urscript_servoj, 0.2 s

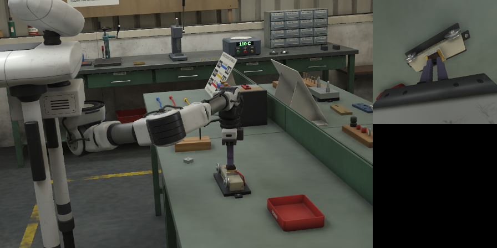R joints 53 103 -85 108 104 -91 71, 706 19 87, -1 0 -100, 26 97 -1, 12. Torso joints 589. Base. Camera 388 -1581 675, 10 96 -27, 99 -12 -5
servoj([0.9259, 1.7924, -1.4917, 1.8933, 1.8130, -1.5843, 1.2385])
rq_move(228)
set_torso([0.589])
set_base([0.000, 0.000, 0.0000])

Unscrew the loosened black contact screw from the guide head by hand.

servoj([0.9236, 1.7478, -1.4594, 1.8978, 1.7756, -1.6214, 0.7011])
rq_move(239)
